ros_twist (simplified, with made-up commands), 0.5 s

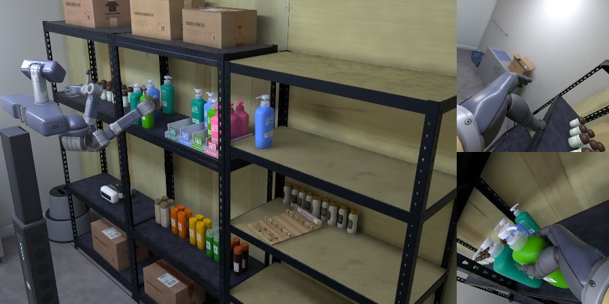R 619 36 456, 8 97 -23, 100 -9 0, 52, tips 16 14 124, 21 81 125, 4 81 125, -13 81 122, -27 81 110. L 422 477 488, 49 84 -22, 87 -50 0, 96, tips 13 5 124, 22 -110 122, 4 -114 124, -13 -113 120, -29 -106 101. Base. Camera -718 -2113 1139, 62 69 -37, 74 -67 0

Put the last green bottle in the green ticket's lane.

right_twist: {linear: {x: 0.002, y: -0.003, z: 0.023}, angular: {x: 0.00, y: 0.00, z: -0.01}}
right_gripper: {position: 0.038}
right_thumb: {thumb_x: -0.005, thumb_y: -0.024, thumb_z: 0.013}
right_index: {index_x: -0.001, index_y: 0.013, index_z: 0.006}
right_middle: {middle_x: 0.000, middle_y: 0.008, middle_z: 0.004}
right_ring: {ring_x: 0.000, ring_y: 0.000, ring_z: 0.000}
right_little: {little_x: 0.000, little_y: 0.000, little_z: 0.000}
left_twist: {linear: {x: 0.001, y: 0.000, z: 0.000}, angular: {x: 0.00, y: 0.00, z: 0.00}}
left_gripper: {position: 0.096}
left_thumb: {thumb_x: 0.000, thumb_y: 0.000, thumb_z: 0.000}
left_index: {index_x: 0.000, index_y: 0.000, index_z: 0.000}
left_middle: {middle_x: 0.000, middle_y: 0.000, middle_z: 0.000}
left_ring: {ring_x: 0.000, ring_y: 0.000, ring_z: 0.000}
left_little: {little_x: 0.000, little_y: 0.000, little_z: 0.000}
cmd_vel: {linear: {x: 0.000, y: 0.000}, angular: {z: 0.000}}
